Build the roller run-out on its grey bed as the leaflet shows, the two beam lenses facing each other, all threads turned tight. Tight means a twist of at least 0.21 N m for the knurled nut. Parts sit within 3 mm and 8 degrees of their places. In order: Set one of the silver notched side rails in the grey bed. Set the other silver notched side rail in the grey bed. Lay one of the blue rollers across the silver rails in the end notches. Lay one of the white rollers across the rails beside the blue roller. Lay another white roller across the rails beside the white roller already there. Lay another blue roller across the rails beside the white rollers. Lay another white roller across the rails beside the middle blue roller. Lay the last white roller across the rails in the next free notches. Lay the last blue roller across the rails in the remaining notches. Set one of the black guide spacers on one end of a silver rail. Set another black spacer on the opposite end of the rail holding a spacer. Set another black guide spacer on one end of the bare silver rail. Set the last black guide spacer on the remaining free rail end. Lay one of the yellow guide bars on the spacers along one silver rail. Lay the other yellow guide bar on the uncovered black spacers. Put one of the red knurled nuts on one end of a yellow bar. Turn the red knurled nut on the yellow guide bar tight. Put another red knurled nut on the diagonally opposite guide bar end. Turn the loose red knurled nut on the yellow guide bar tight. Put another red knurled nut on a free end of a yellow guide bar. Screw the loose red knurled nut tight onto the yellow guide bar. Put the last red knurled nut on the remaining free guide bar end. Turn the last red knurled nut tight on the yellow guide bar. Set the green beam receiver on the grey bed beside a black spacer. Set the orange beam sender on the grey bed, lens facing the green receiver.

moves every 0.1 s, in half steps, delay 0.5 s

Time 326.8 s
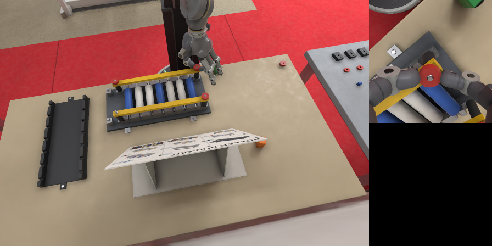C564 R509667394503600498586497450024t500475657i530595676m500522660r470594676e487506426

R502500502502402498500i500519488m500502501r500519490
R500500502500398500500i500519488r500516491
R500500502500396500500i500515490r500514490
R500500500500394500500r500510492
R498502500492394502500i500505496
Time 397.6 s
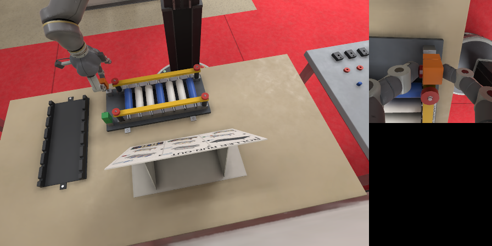C564 R411663374499600506481494598025t500474675i530599675m500522677r470605672e479529403

R502512500
R502510500
R500508500
R500508500
R500506500
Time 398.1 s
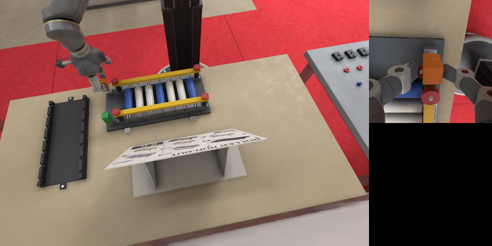C564 R412664374500600505482495598025t500474675i530599675m500522677r470605672e479529404

hold
hold
R500508500
R500516500
R500512500
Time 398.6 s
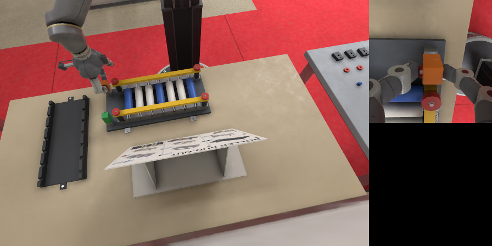C564 R412666374500600505483495598025t500474675i530599675m500522677r470605672e478530403

R500504500
hold
hold
R500500500t500515495m500477492r500502499
Rt500505499m500492498r500501499
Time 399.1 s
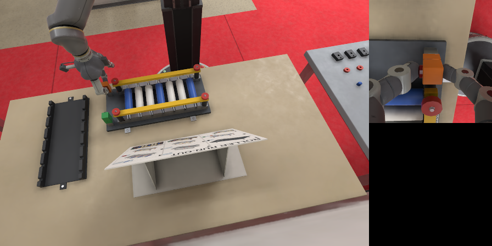C564 R412669374500600505483495598025t500474675i530599675m500522677r470605672e477532402

Rt500499500m500501500r500500499
R500500500t500498500m500502500r500499500
R500498500t500497500m500503500
R500490500t500496500m500503500r500501500
R500470502t500492500i500512492m500509500r500510494
R504450506i500515491r500514490
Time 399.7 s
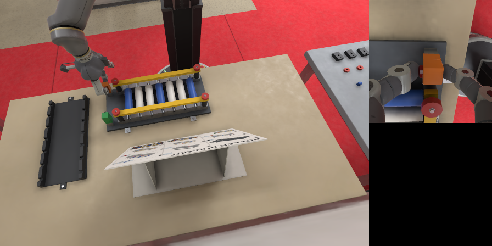C564 R412669374499600505483495598026t500473675i530599675m500523678r470605672e477532402

R517438523i500516490r500514489
R532438541t500498500i500514490r500509492
R544444558i500507494r500509492
R551452566i500505496r500509492
R546462556i500505496r500509492
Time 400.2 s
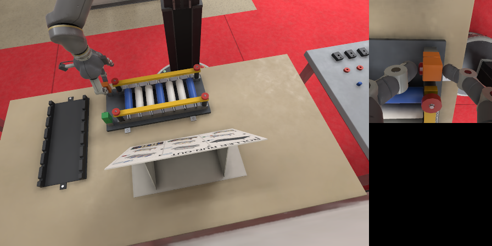C564 R412666375499600505483495598037t500468676i530602674m500528678r470608670e478530403

R532474541r500505496
R517488523i500504496r500505496
Rr500502498
hold
Rr500501499
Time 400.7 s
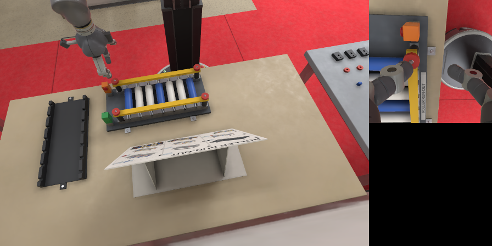C564 R421650386499600504483496598048t500463676i530619662m500534678r470619662e487514416

Rr500503497
hold
hold
hold
hold
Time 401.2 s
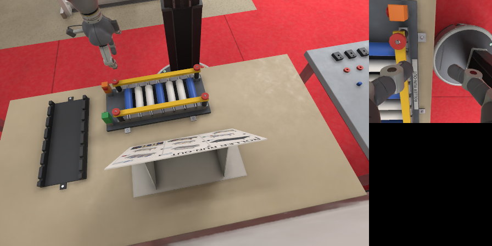C564 R426647392499600505483495598048t500463676i530624657m500534678r470622659e490509421

hold
hold
hold
hold
hold
